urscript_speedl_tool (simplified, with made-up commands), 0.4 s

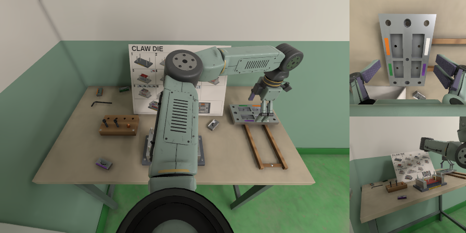R 356 494 466, -1 100 -1, 0 -1 -100, 120. Base. Head 0 49. Camera 545, 0 76 66, 100 0 0

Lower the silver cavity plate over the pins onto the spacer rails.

speedl(in_tool([0.000, -0.001, 0.003, 0.00, 0.00, 0.00]), a=5)
rq_move(0)
set_base([0.000, 0.000, 0.000])
set_head([0.00, 0.00])
